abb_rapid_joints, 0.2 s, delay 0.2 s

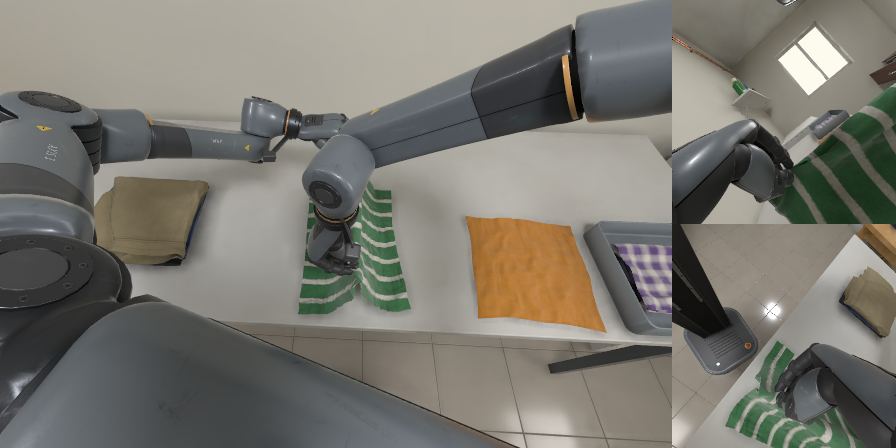R joints 115 19 -112 98 -63 50 156, 337 77 997, 17 -56 -81, -25 77 -58, 0, tips 16 45 121, 24 58 124, 6 58 124, -13 54 121. L joints 54 67 -88 80 13 48 52, 603 169 996, 20 -58 -79, -23 75 -62, 0, tips 18 -42 121, 24 -58 125, 6 -57 123, -13 -52 121. Torso joints 747. Base. Head 21 57. Camera 115 25 1488, 50 19 -84, 35 -94 0
T_ROB_R: MoveAbsJ [114.9,19.4,-111.9,97.6,-63.5,49.7,156.5], vmax, fine, tool0;
T_ROB_R: g_MoveTo 0.0;
T_ROB_R: Set_thumb [16.3,45.4,120.5];
T_ROB_R: Set_index [24.5,57.8,124.1];
T_ROB_R: Set_middle [5.6,57.5,124.0];
T_ROB_R: Set_ring [-13.2,53.6,120.7];
T_ROB_L: MoveAbsJ [54.4,67.4,-87.9,79.6,13.1,47.6,52.3], vmax, fine, tool0;
T_ROB_L: g_MoveTo 0.0;
T_ROB_L: Set_thumb [17.7,-42.0,121.5];
T_ROB_L: Set_index [24.5,-57.8,124.5];
T_ROB_L: Set_middle [5.6,-56.5,123.4];
T_ROB_L: Set_ring [-13.0,-52.0,120.5];
Set_torso [746.7];
Set_base [0.0,0.0,0.0];
Set_head [20.7,57.3];

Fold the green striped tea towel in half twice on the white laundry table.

T_ROB_R: MoveAbsJ [119.9,23.6,-111.7,100.5,-61.7,56.9,155.2], vmax, fine, tool0;
T_ROB_R: Set_thumb [20.4,63.7,111.3];
T_ROB_R: Set_index [23.5,42.9,118.0];
T_ROB_R: Set_middle [5.6,50.6,120.9];
T_ROB_R: Set_ring [-13.3,53.8,120.7];
T_ROB_L: MoveAbsJ [54.4,66.1,-84.2,81.9,17.2,47.3,50.9], vmax, fine, tool0;
T_ROB_L: Set_thumb [20.5,-63.1,111.6];
T_ROB_L: Set_index [23.4,-42.7,117.9];
T_ROB_L: Set_middle [5.6,-50.2,120.6];
T_ROB_L: Set_ring [-13.2,-52.7,120.5];
Set_torso [745.5];
Set_base [0.1,0.0,0.0];
